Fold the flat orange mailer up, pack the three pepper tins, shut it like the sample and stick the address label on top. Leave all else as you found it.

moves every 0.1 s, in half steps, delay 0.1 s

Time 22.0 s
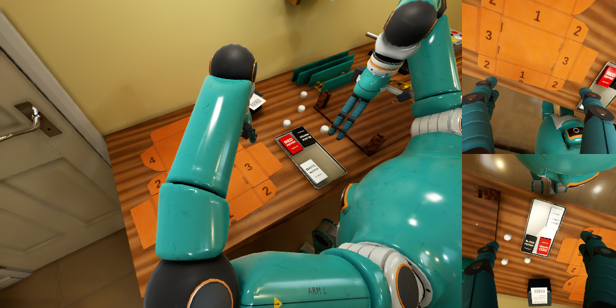C555 R582603353500600500431500427126t500425646i512574647m488574647e629560408 L503605324500600501569499573126t500575645i512426647m488426647e492564252

hold
R500494500e493504504 L500494500e495504503
R502482499e481504508 L502482499e488508507
R502468499501500502500e477496508 L502466499501500502500e487500509
R502456499e481482503 L502452499e491486509
R502444499503500501500e485472497 L502442499501500502500e496476509
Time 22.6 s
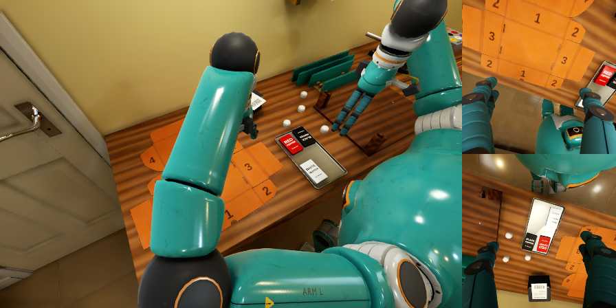C555 R582596352499600501431500427126t500425646i512574647m488574647e626559410 L503597324499600502569500573126t500575645i512426647m488426647e490563254

R501442497e488468495 L502442499e499472507
R501446497e496466493 L501446497e503468505
R502456499e503466494 L502454499502500499500e505468502
R502460499500500500500e507466492 L502460499e508466498
R502458499501500502500e511464490 L502458499501500502500e511464499
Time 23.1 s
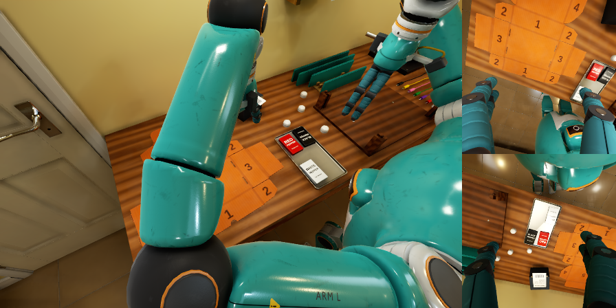C555 R583582352498600502431500427126t500425646i512574647m488574647e625549407 L503583323499600503569499573126t500575645i512426647m488426647e491554255

R502462499e511466490 L502460499e512464501
R500470500e511474490 L500468500e513472500
R498472501499500498500e510480488 L498474501499500498500e513478502
R496472502e515480485 L496478505499500498500e517478502
R494488506496500497500e512494489 L496496505496500497500e516490505
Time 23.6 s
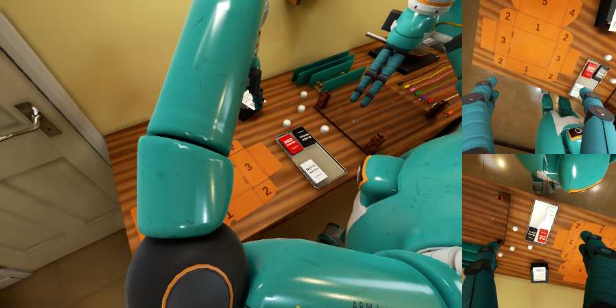C555 R583573352498600502431500427126t500425646i512574647m488574647e628542404 L503574323499600503569499573126t500575645i512426647m488426647e495547255

R495504507e501512497 L496510505496500497500e505508509
R496508505499500498500 L496512505
hold
hold
hold
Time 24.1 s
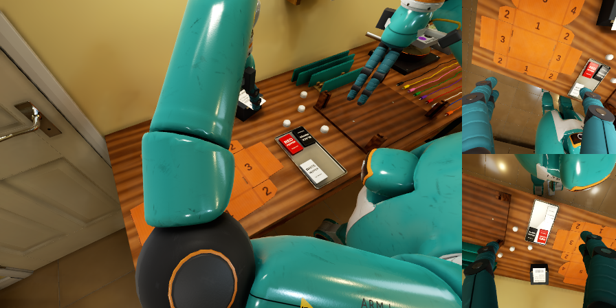C555 R582574353500600500431500427126t500425646i512574647m488574647e628544404 L502576324500600501569500573126t500575645i512426647m488426647e495548256

hold
B500503499
B500506498
B500510496
B499513495
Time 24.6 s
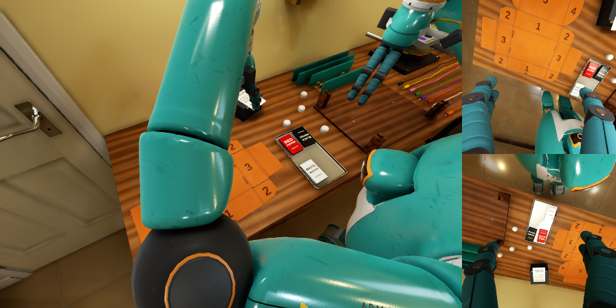C555 R581574351500600500431500428126t500425646i512574647m488574647e627543402 L501575323500600501569500572126t500575645i512426647m488426647e493548255

B499517493
B500520492
B500523491
B499526490
B499529489
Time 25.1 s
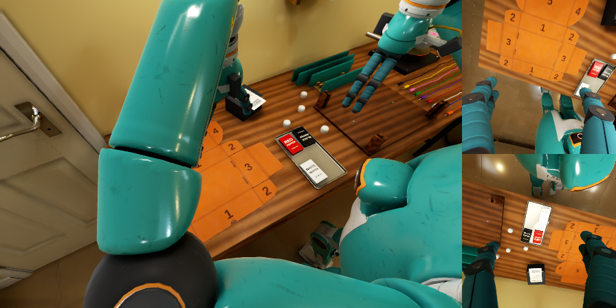C555 R575574344500600500429500430126t500425646i512574647m488574647e623543393 L495575319500600501571500570126t500575645i512426647m488426647e485548251

B499531488
B499533487
B500534487
B500536486
B499537486
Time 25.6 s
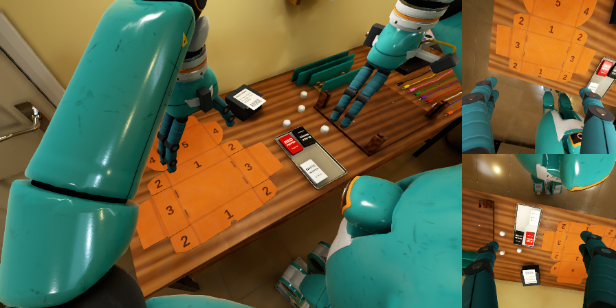C555 R566574333500600500425500433126t500425646i512574647m488574647e616543380 L484575311500600501574500567126t500575645i512426647m488426647e471548244

R500500500 B499538485
B499539485
B499540485
B499538485
B500539485
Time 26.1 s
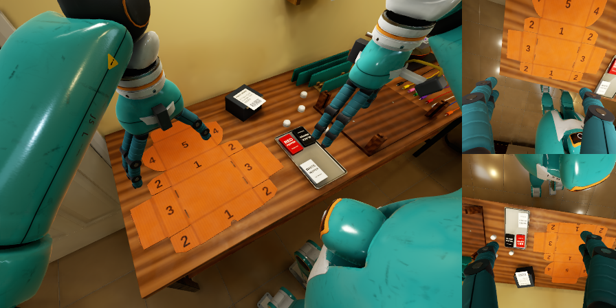C555 R554574320500600500422500438126t500425646i512574647m488574647e607543364 L471575303500600501578500562126t500575645i512426647m488426647e455548237

B500538485
B499536486
B499535486
B499534487
B499532488
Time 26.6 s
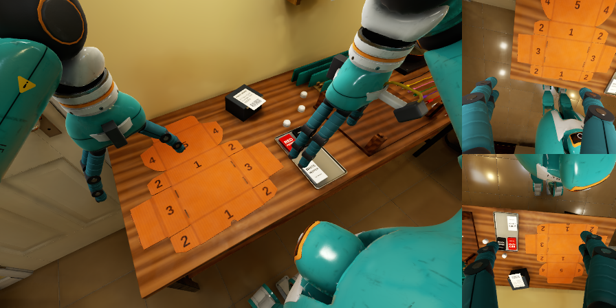C555 R543574309500600500419500442126t500425646i512574647m488574647e598543350 L459575296500600501581500558126t500575645i512426647m488426647e439548231

B499530489
B500527490
B500524491
B500520492
B499517493
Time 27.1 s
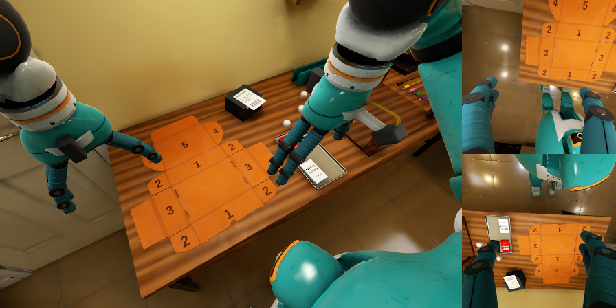C555 R534574302500600500416500445126t500425646i512574647m488574647e591543341 L450575292500600501583499555126t500575645i512426647m488426647e427548228

B499515494
B500512495
B500508497
hold
hold
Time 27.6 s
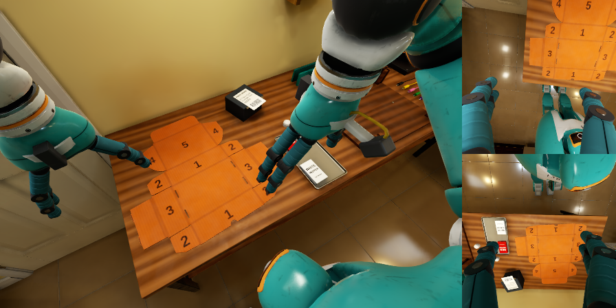C555 R530574299500600500416500446126t500425646i512574647m488574647e588543337 L446575290500600501584499554126t500575645i512426647m488426647e423548226

hold
hold
hold
E498501
E483508
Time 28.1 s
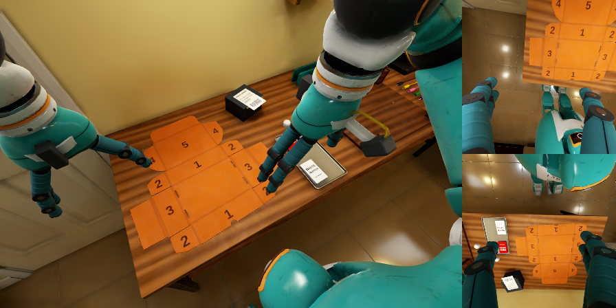C555 R531574299500600500416500446126t500425646i512574647m488574647e588543337 L447575290500600501584500554126t500575645i512426647m488426647e423548226

E459519
E440528
E440528
hold
hold
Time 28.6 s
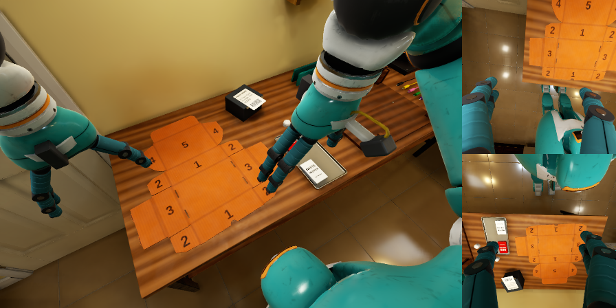C555 R531574299500600500416500446126t500425646i512574647m488574647e588543337 L447575290500600501584500554126t500575645i512426647m488426647e423548226

hold
hold
hold
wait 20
R491516506t500506500i500494500m500494500e504498500 Lt500494500i500506500m500506500
R483532515t500512500i500488500m500488500e510496499 Lt500488500i500512500m500512500
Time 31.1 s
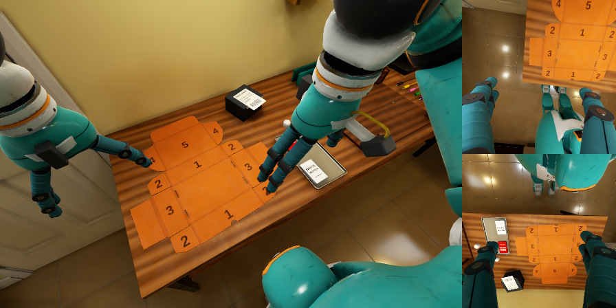C555 R530575299500600500416500446126t500427646i512572647m488572647e589543337 L447575290500600501584500554126t500574646i512428647m488428647e423548226

R481536519t500511500i500489500m500489500e510496499 Lt500489500i500512500m500512500
R478538519t500509499i500491499m500491499e506498499 Lt500490500i500511500m500511500
R468558527t500503501i500498501m500498501e494518506 Lt500493500i500511500m500511500
R459578538t500496500i500499500m500499500 Lt500494500i500511500m500511500
R450592544t500499500i500498500m500498500 Lt500495500i500511500m500511500
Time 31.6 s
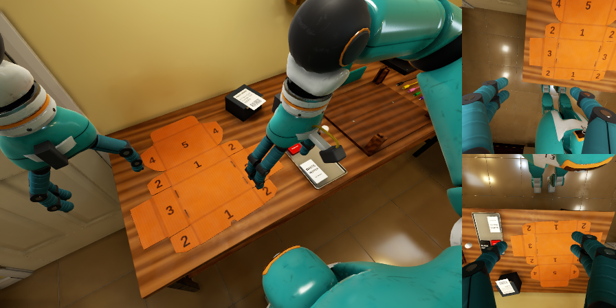C555 R523589306500600500416500446106t500437646i512560647m488560647e588547338 L447575290500600501584500554094t500558646i512447647m488447647e423547226

R447598547t500503499 Lt500494499i500511497m500511497
R448598548t500505500 Lt500493500i500511493m500511493
R447600549500502500500t500515501i500490501m500490501 Lt500492500i500512487m500512487
R445600548t500502500i500499500m500499500e468552506 Lt500491498i500511487m500511487
R447600547t500508500i500494500m500494500 Lt500491494i500504493m500504493
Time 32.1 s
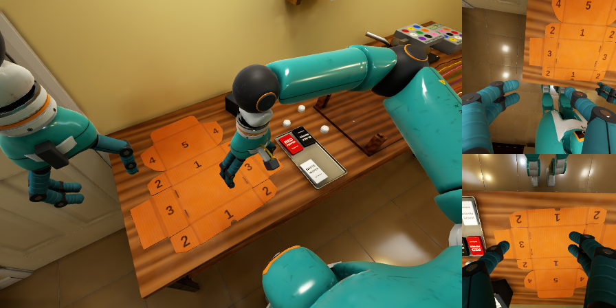C555 R508616319501600499415500447089t500447647i512553648m488553648e579563341 L447575290500600501584500554064t500547645i512466635m488466635e423548226

R447598547t500494499i500505499m500505499 Lt500491491i500503496m500503496
R445600548 Lt500490487
R445600548 Lt500490493i500501499m500501499
R450594544 Lt500492501i500505498m500505498
R468558527 Lt500502502i500500499m500500499
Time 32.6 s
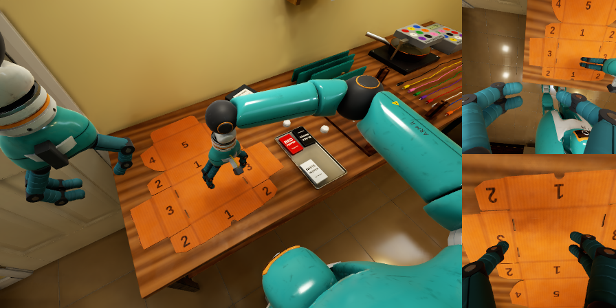C555 R495643331501600499415501447099t500441646i512557647m488557647e568578339 L447575290500600501584500554045t500532634i512470631m488470631e423548226

R489518510 Lt500501496
Lt500498496i500502499m500502499
Lt500501498i500499501m500499501
Lt500500499i500501500m500501500
L502502501t500501498i500498501m500498501
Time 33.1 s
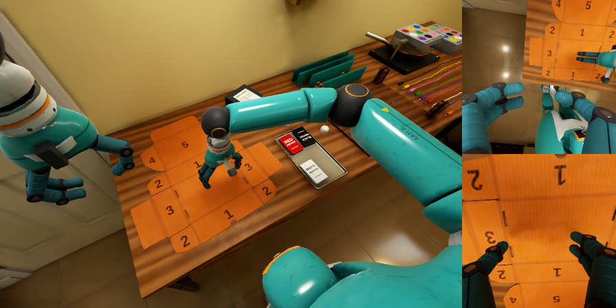C555 R493645332500600500415500447099t500441646i512558647m488558647e567580339 L447575290500600501584500554045t500532632i512470630m488470630e423548226

L506504502500500496500
R500500500 L514506504501500491500t500500499
L519508507503500488500e498502496
L527512510505502482500e497500493
L536514511505502477500e497504493
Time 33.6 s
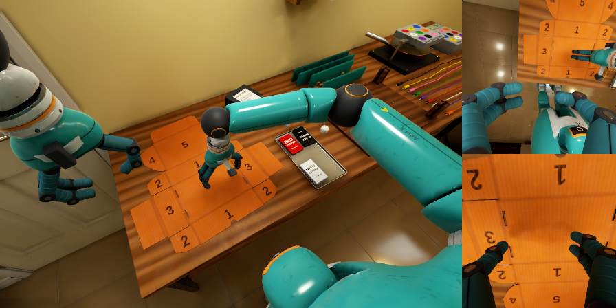C555 R493646332500600500415500447099t500441646i512558647m488558647e567580339 L451577292509600503584490553046t500532630i512469631m488469631e423548226

L542514512506500473500e496508495
L550512515506498468500e496510495
L556512517505496463500e494512494
L561502520507494459500e494510491
L563500521506490454500e492514490
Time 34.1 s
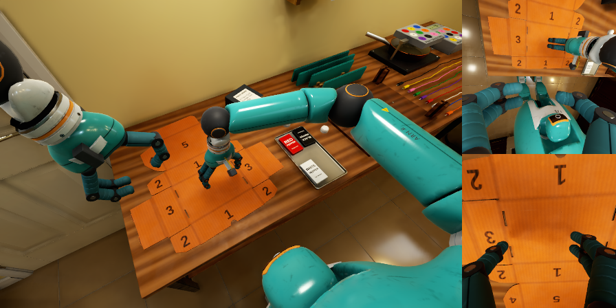C555 R493646332500600500415500447099t500441646i512558647m488558647e567580338 L466580297539592509576463554046t500532630i512469631m488469631e422551225

L563492524506486449500e492516490
L561482527506482447500e491514487
L558474532503478443500e491514487
L549468538500472441500e490518489
L538458545499466438500e493518486
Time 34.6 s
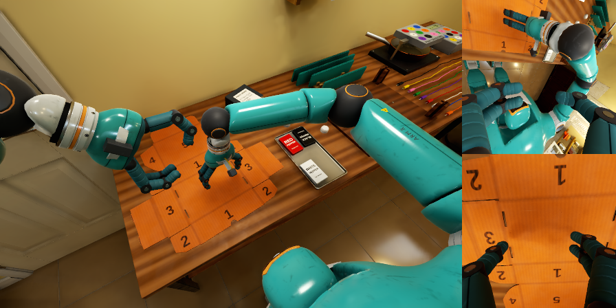C555 R493646332500600500415500447099t500441646i512558647m488558647e567580339 L483573305576562522537432563046t500532630i512469631m488469631e419555222

L519458552498462437500e493518486
L500456559493456436500e492516483
L480466568486450436500e490520486
L458470573483446437500e491520485
L435486575480442438500e492520483
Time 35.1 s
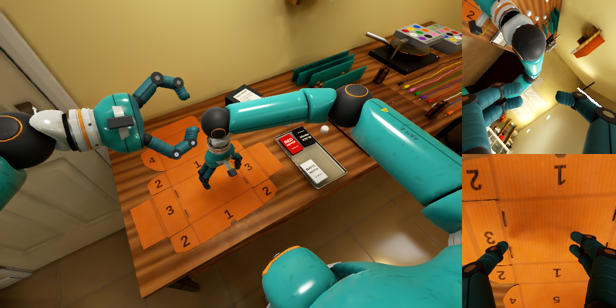C555 R493646332500600500415500447099t500441646i512558647m488558647e567580339 L481562323582517554467436570046t500532630i512469631m488469631e417559218

L413504573475436439500e493518481
L400532571470434443500e494520487
L405558575471436456500e498522503
L428594582473442478500e504526531
L462626582473452502500
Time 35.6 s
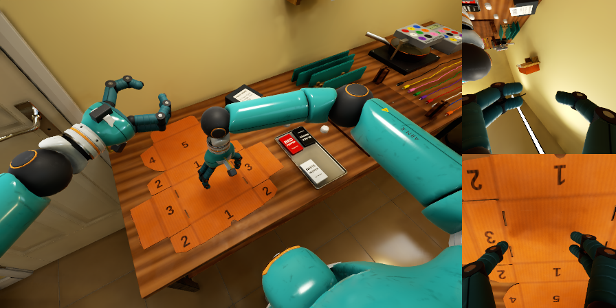C555 R493645332500600500415500447099t500441646i512558647m488558647e567580339 L457573344543505590413477543046t500532630i512469631m488469631e417565219

L487656572465460518500e519534571
L504672550454470528500e525532573
L514680523445480531500e529530570
L505666503441482526500e527528562
L474614496446472511500e523524546
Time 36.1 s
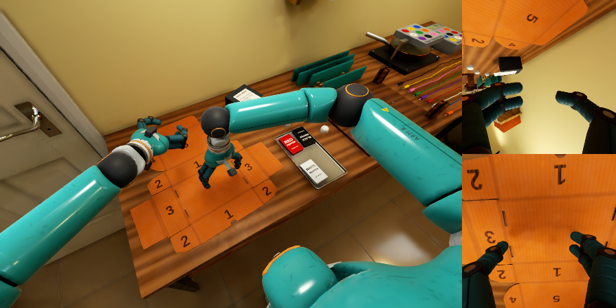C555 R493646332500600500415500447099t500441646i512558647m488558647e567580339 L455619355513550586408473530046t500532630i512469631m488469631e423573237

L439556495454458494500e515516529
L418518491462450485500e511510516
L423516479464448479500e507512514
L435510472466450476500e507510512
L450512463464456475500e507510512
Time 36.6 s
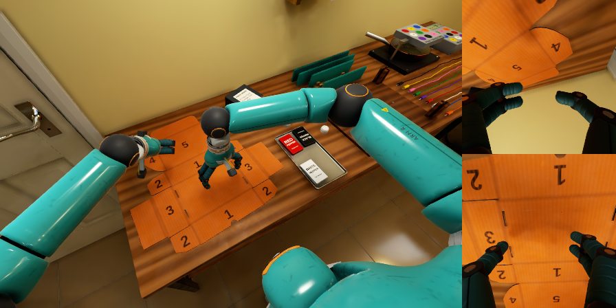C555 R493646332500600500415500447099t500441646i512558647m488558647e567580339 L437628350492578562400493495046t500532630i512469631m488469631e426577242

L463510457464460475500e508510510
L477510454467466474500e506510509
L487506454468470475500e506510506
L493504455470474476500e505508508
L500502460473480476500e506508506
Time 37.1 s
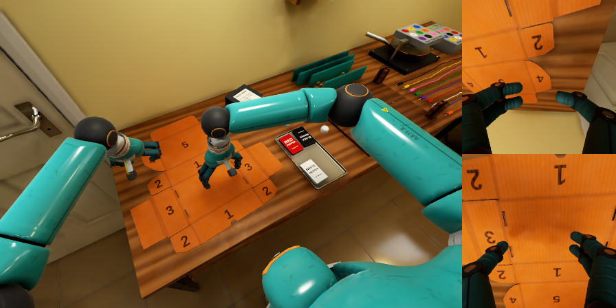C555 R493646332500600500415500447099t500441646i512558647m488558647e567580339 L431631338498594533407511465046t500532630i512469631m488469631e427580244

L503500462476484478500e506508506
L506496464478486479500e504506505
L508498469480488483500e504504505
L506498475484492485500e504504505
L506494480489494488500e503502502
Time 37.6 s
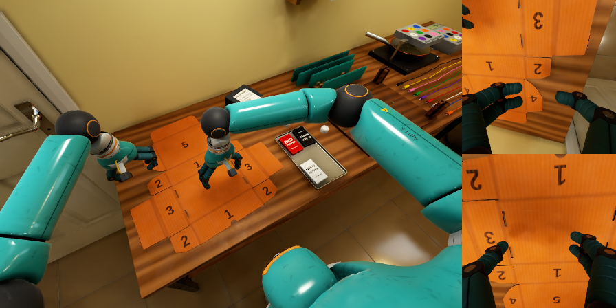C555 R493646332500600500415500447099t500441646i512558647m488558647e567580339 L433630328513598516415519451046t500532630i512469631m488469631e428582245

L505498484491496492500e503504502
L502500489493498496500
hold
L500498500
hold
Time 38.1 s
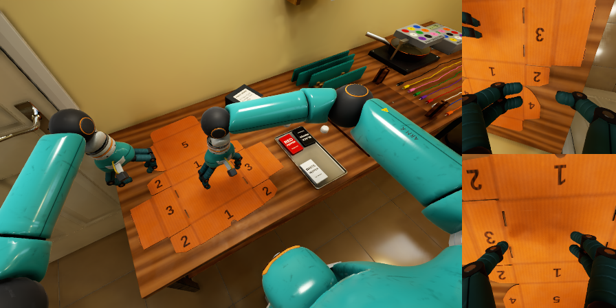C555 R493646332500600500415500447099t500441646i512558647m488558647e567580338 L434630326517598511417521448046t500532630i512469631m488469631e428582245

hold
hold
R501528498 L502524501
R501554498 L502552504498500499500
R503560499 L501578506
R502540501 L500582507
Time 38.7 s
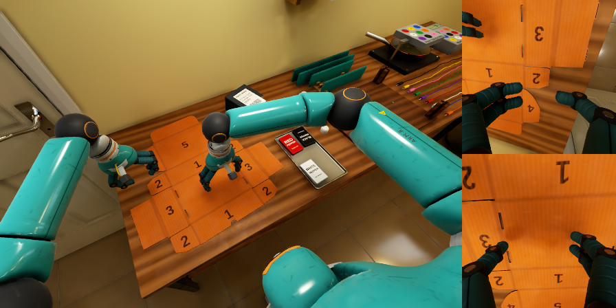C555 R493653332501600500415500447099t500441646i512558647m488558647e567584338 L434637326518598510417521448046t500532630i512469631m488469631e430587246

R500522500 L502574504
R502518501501500498500 L501558503
L498546503501498498500
Ri500502500m500502500 L499536502
L499520502
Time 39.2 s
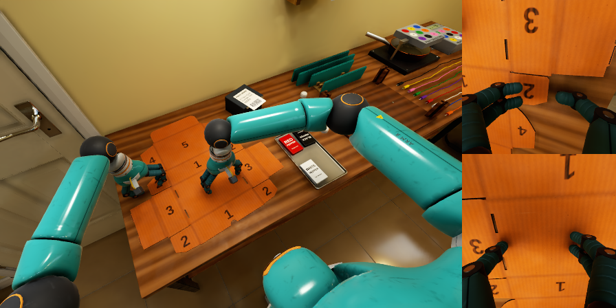C555 R493655332499600500416499446099t500441645i512557646m488557646e567585338 L434654327518598510417521448046t500532630i512469631m488469631e432595247

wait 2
R500518500i500502501 L499506502
Rm500502501 L499508502
Ri500503501m500503501
hold
Lt500501502
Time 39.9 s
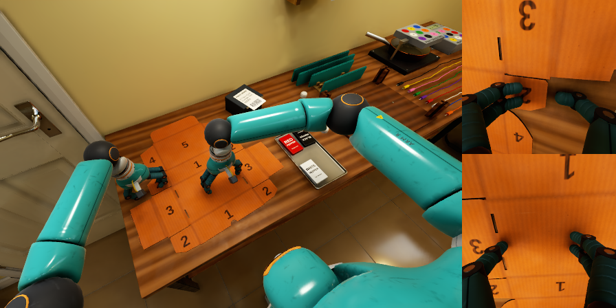C555 R493655332499600500416499446100t500440645i512557647m488558647e567585338 L434656327517598511417520447045t500531628i512469631m488469631e432595247

Rm500502500
Rt500501501i500504500 L501508506
R502522501 L510508511t500502503
L518508516501502498500
R500524500i500505499m500502499 L521508516
L517508514
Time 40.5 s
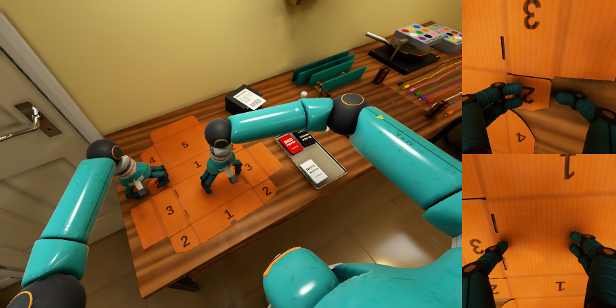C555 R493655332499600500416499446100t500441646i512557647m488558647e567585338 L436656328517598511417520448046t500532629i512469631m488469631e434595249

L511508509
L507504507
Ri500506500 L506498506
Rt500502500 L506490506t500499502
Rm500503500 L506474506t500498501
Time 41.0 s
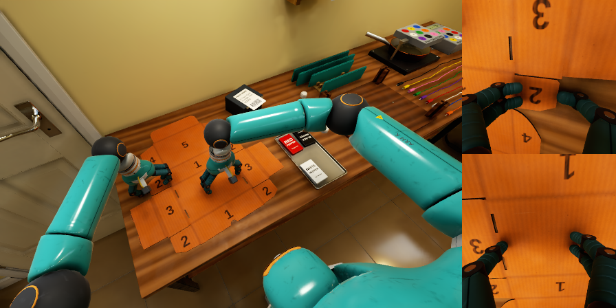C555 R493655332499600500416499446100t500440646i512557646m488558646e567585338 L437655329517598510417520448049t500535631i512469631m488469631e434595249

L509458508t500496500e494474501
Ri500506500 L521444516503500495500t500495499e497468508
Rm500501500 L534440524505500492500t500494498
Ri500507500 L549450534508500488500
Rm500499500 L560466540508502484500t500493498
